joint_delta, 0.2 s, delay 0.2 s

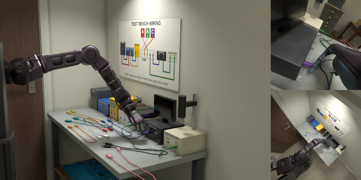R joints 140 69 122 75 -63 32 -27, 52 -704 38, 5 -30 -95, -98 -17 0, 0, tips 4 47 101, 18 24 96, 5 43 57, -8 36 47, -18 35 42. Torso joints 640. Base. Camera -1329 -303 523, 95 -25 -19, -25 -97 0

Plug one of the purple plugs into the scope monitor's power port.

R499496497507498493502501t510503499i499508504m501497502r500500501l501499503 B500500500
